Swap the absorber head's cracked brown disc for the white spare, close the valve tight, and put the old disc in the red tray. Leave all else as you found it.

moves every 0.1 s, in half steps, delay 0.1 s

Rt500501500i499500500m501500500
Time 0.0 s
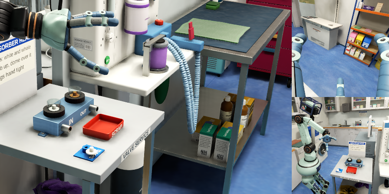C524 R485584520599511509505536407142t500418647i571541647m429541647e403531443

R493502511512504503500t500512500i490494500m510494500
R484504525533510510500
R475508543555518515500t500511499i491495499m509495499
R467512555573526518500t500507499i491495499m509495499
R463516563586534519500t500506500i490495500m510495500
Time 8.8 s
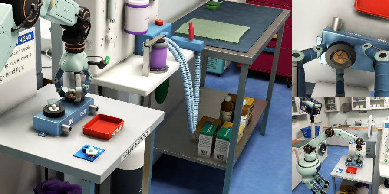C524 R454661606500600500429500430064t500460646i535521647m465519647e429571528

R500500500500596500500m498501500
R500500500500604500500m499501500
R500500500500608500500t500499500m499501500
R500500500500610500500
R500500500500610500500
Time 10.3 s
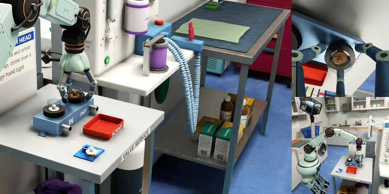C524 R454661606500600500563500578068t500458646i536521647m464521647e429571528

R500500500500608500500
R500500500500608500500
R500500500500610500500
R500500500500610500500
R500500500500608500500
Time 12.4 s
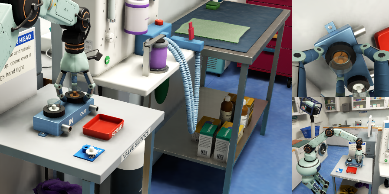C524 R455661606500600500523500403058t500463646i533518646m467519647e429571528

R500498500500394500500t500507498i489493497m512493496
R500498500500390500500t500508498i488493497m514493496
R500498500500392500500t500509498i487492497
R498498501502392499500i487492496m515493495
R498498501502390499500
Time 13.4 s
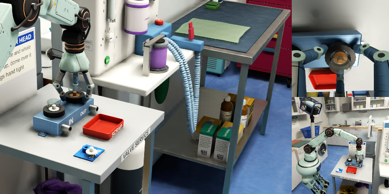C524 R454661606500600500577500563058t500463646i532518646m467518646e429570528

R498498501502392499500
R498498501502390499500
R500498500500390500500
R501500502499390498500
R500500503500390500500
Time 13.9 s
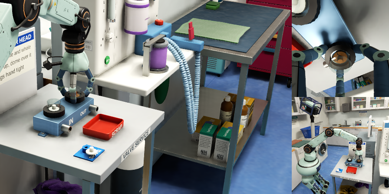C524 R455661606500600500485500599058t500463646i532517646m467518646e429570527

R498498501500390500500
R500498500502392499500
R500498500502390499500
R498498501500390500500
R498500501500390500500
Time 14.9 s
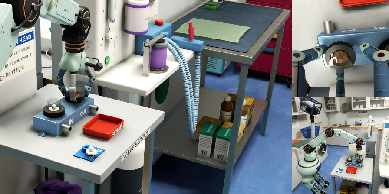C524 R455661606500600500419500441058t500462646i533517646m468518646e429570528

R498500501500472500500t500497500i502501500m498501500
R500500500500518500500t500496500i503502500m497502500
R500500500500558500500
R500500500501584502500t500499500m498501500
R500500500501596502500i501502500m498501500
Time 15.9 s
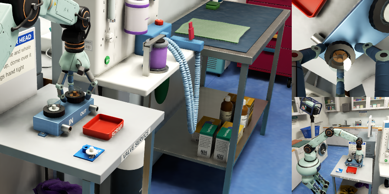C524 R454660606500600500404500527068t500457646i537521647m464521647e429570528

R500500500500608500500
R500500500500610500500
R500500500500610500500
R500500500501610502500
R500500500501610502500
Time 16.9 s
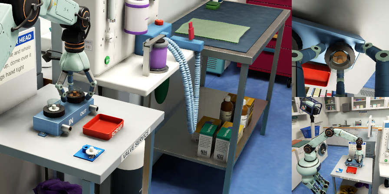C524 R454660606500600500570500571068t500457646i536521647m464521647e429571528

R500500500500610500500
R500500500500610500500
R500500500500610500500
R500500500502610499500
R500500500502610499500
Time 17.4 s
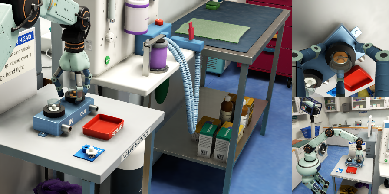C524 R454660606500600499597500475068t500457646i536521647m464521647e429571528

R500500500501610502500
R500500500501606502500
R500500500500600500500t500500501i499499500m501499500
R500500500500586500500t500504501i495498500m504498500
R500500500498568501500
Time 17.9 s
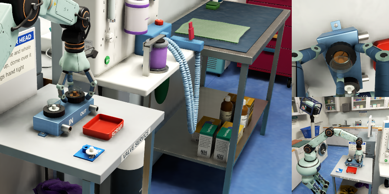C524 R454660606500600500531500405068t500457646i536521647m464521647e429570528

R500500500498544501500t500505500i496498500m504498500
R500500500500518500500t500503499i495498499m504497499
Rt500508497i487494496m512493496
Rt500509497i486493496m513492496
Rt500509498i485493496m514491496
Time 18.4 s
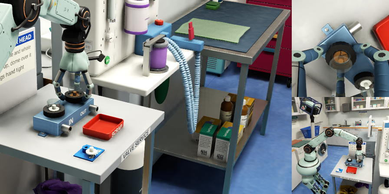C524 R455661606500600500496500400059t500463646i534517646m468519646e429571528

R500498500500486500500t500509498i484493496
R500498500500462500500
R498498501500438500500i485493496m514493496
R498498501500418500500t500508498i487493496m514494496
R500498500502404499500
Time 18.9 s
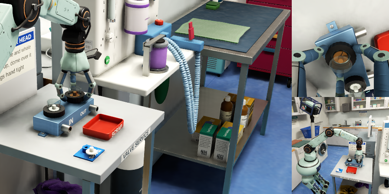C524 R455660606500600500531500405058t500464646i532518646m467518646e429571528

R500498500502394499500t500507498i488493496m513494496
R500498500500392500500i489494497m513495497
R500498500500390500500t500506499
R500498500500392500500
R500498500500392500500
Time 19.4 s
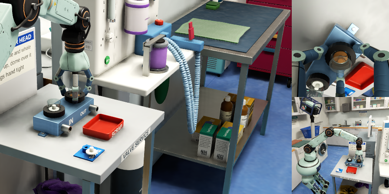C524 R455660606500600500597500475058t500463646i532518646m467519646e429570528

R500498500500390500500
R500498500502390499500
R498498501502390499500t500506498i490494497m512496497
R498498501500390500500
R501498502500390500500i491494497
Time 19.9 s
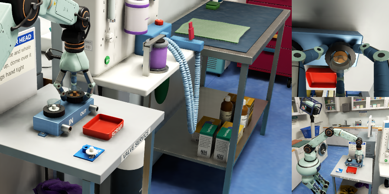C524 R454660606500600500571500571059t500463646i532517646m467519646e429570527

R500498503500392500500i490494497m513496497
R498496501500390500500t500508498i488494496m514495496
R498496501500392500500t500510498i486493496m516494496
R498496501502390499500
R498496501502390499500
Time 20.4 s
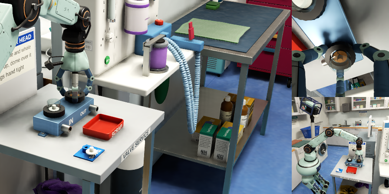C524 R455660606500600500476500597058t500462646i533516646m468518646e429571528

R498496501500390500500m515495496
R498496501500392500500i487494496m514495496
R500496500500392500500t500509498i488495497m513496497
R500496500500390500500t500508498m512496497
R498496501500390500500i489495497
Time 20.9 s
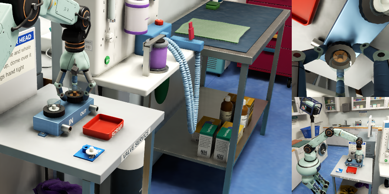C524 R455660606500600500404500528058t500463646i533516647m468519646e429570528

R498496501502392499500t500507498m511496497
R500500500500394500500i489496497
R500500500500400500500t500506499m510495497
R500500500500414500500i488496497
R499500498500432500500
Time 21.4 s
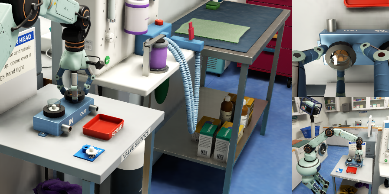C524 R454659606500600500424500435059t500463646i534517647m468519646e429570528

R500500500500456500500
R500500500500482500500
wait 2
Ri489496497
R500502500t500503499i495498499m505498499
R500504500t500499500i501500500m499500500
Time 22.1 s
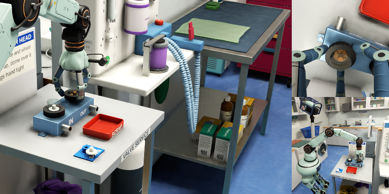C524 R454660606500600500444500417059t500463646i534517646m468519646e429570528

R500502500t500497500i502501500m498501500
R500496500t500496500i503502500m496502500
R500488500t500496500i503502500
R500482500
R500484500i501502500
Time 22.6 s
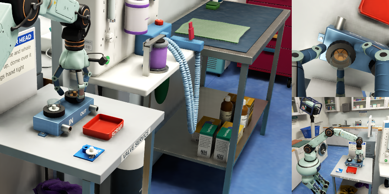C524 R454658606500600500443500417067t500458646i537519647m464521646e429570527

R500488500t500506500i493499500m505497500
R500492500t500512500i489496500m510494500
Ri489495500m510494500
Rt500512500i489494500m510494500
Rt500502500i498499500m501499500
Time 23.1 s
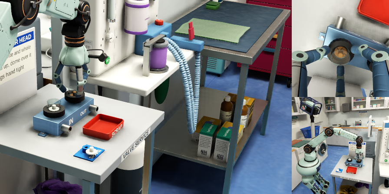C524 R454656606500600500443500418047t500469646i528516647m473516646e429569527

Rt500506498i492495497m508495497
Rt500514495i482490492m517490493
Rt500522491i474485486m526485486
Ri475486486m525486487
hold
hold
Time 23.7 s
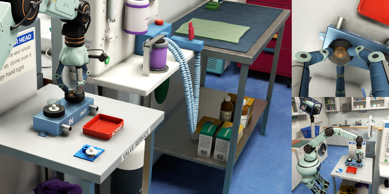C524 R454656606500600500443500418034t500475645i522512645m478513645e429569527

R500494500
R500490500
R500488500
R500488500
R500478500
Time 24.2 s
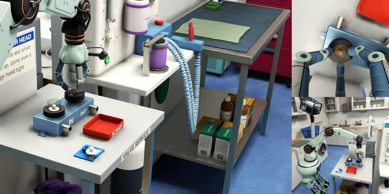C524 R454654606500600500443500418034t500475645i522512645m478513645e428569526

R503468500
R512466498
R524472499500504500500
R550482499500508500500
R574492497500512500500
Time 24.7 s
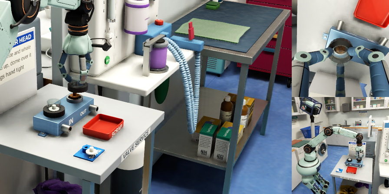C524 R458646606500600500442500419034t500475645i522512645m478513645e429568525

R589506496500516500500
R596522495500516500500
R589544496500514500500
R577560498500514500500
R554568498502510499500
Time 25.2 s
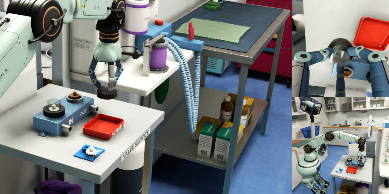C524 R482653605499600500431499427034t500475645i522512645m478513645e441579528

R536568497500506497500
R519554498
R507540499t500515494i480490491m519489491
R501524502t500505499i493496498m507496498
R500516500t500499500i501500500m499500500
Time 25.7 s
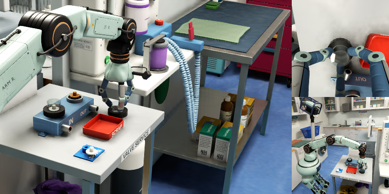C524 R489667604500600500428500430035t500475645i522512645m478513645e447588530

Rt500497500i503501500m498501500
Rt500495500i504502500m496502500
Rt500491500i507505500m493504500
hold
Rm495503501
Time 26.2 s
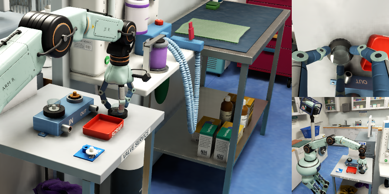C524 R489669604500600500428500430049t500467646i528516646m472516646e447589531

R500496500
R500482500i501500501
R496466501
R486448501500498500500t500500501
R470440501500496500500t500507501i493496500m507496500
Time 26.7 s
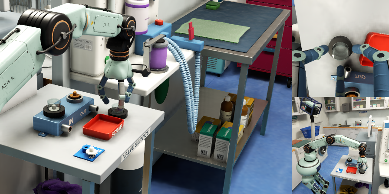C524 R489663605500600500429500430056t500464646i532518647m469518647e446587530

R444442503500490500500t500511501i489494500m511494500
R421454504498486501500t500512500i489494500m511494500
R408468504498484501500t500503499i496498499m503498499
R404482505500484500500t500502500i498499500m502499500
R411496504500486500500t500505500i495497500m504497500
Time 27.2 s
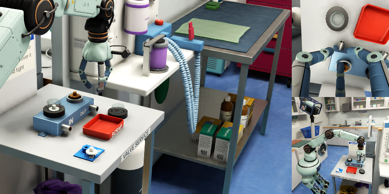C524 R470651605500600500437500422034t500475647i522512647m479513646e437574527

R424508504500488500500t500505500i496498500m504498500
R448518503500490503500t500506500i495497500m504497500
R471524502500494503500t500505500i495498500m505497500
R488522502t500501499i498499499m501499499
R497520500t500505498i494497497m506497497
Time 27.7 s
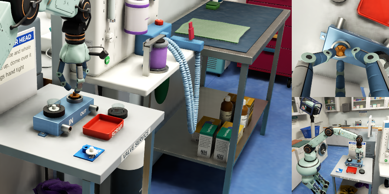C524 R454654606500600500444500417020t500482647i516509647m484509647e429569526

R500518500t500505500i495497500m504498500
R500514500t500503501i497498501m502499501
R500508500t500503501i498499501m501499501
Rt500504500i502501500m503498500
Rt500505500m504498500
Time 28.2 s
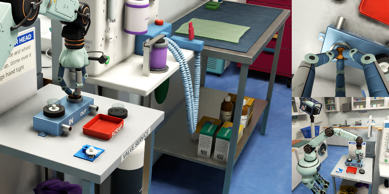C524 R454658606500600500444500417012t500487647i512507646m487507646e429570527

Rt500499500m504498500
Rm504498500
Rt500503498i496498498m503498498
Rt500508497i492495496m505496496
Rt500511496i490494495m507495495
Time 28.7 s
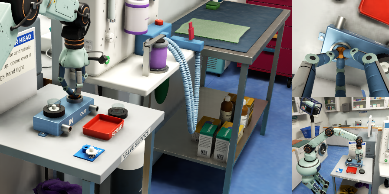C524 R454658606500600500444500417009t500488646i513507646m491505646e429570527

R502500499t500509497
R500492500t500508496i491493495m508494495
R500482500502502499500
R500472500506506498500
R503468495509508495500
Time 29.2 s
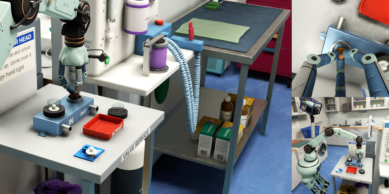C524 R454655606500600501443501418007t500490646i512507646m491506646e428569527

R514472479509510495500
R530478464509512495500
R548488444510512497500
R558496431512512496500
R566508422511512494500
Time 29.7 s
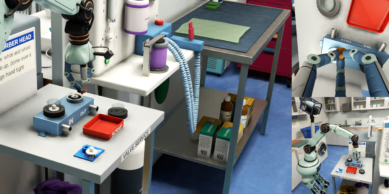C524 R463650597505599511435511425007t500490646i512507646m491506646e428558517

R565520421509510495500
R560532427509510495500
R548540442509512495500
R528540465509512495500
R515534483508510494500t500509496i492492495m507493495
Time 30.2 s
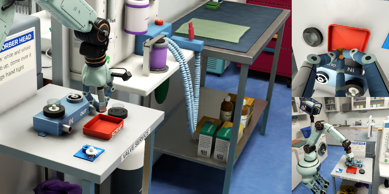C524 R478657578510598520428521434007t500490646i512507646m491506646e432550505

R505518493505506496500
hold
hold
hold
R498514501
R500526500
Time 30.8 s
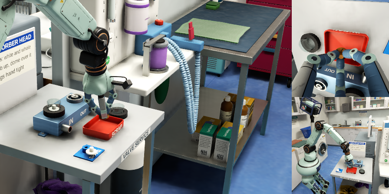C524 R479661577513597522426524437007t500490647i512507646m491505646e433549504

R500532500
R500530500t500507497i494494497m505495497
R500522500t500502499i498498499m502498499
R500514500t500499500i501501500m499501500
R500506500t500497500i503502500m497502500
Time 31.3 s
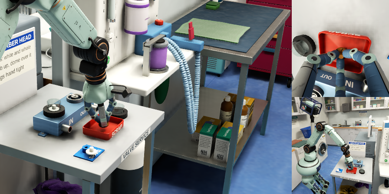C524 R479668577513597522426524437008t500489647i513507646m491505646e434552507

R500502500t500495500i504502500m495502500
Rt500490499i508504500m492504500
Rt500492500i505503501
Rt500496500i501501501m495503501
R500498500i499500500
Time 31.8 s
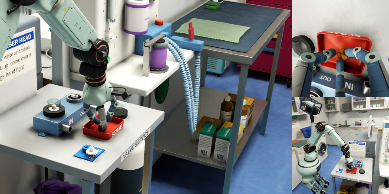C524 R479669577513597522426524437024t500480646i519511646m484509646e435552508

R500486500497502502500
R500472497494506505500
R499464483491508507500
R496460462491510507500
R494462438491510507500
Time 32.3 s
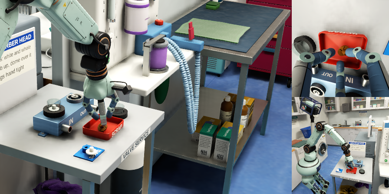C524 R479664576511598517423519439026t500479647i518510646m482510647e434551506

R491470418489508506500
R490480406489508506500
R490490403491508507500
R492500409491508507500
R492506419489510509500
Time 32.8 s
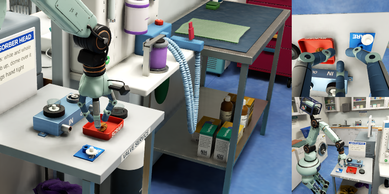C524 R477656553506599509417510445026t500479647i518510646m482510647e430542494

R494512441488510507500
R496516462489508506500
R498512481494504505500
hold
hold
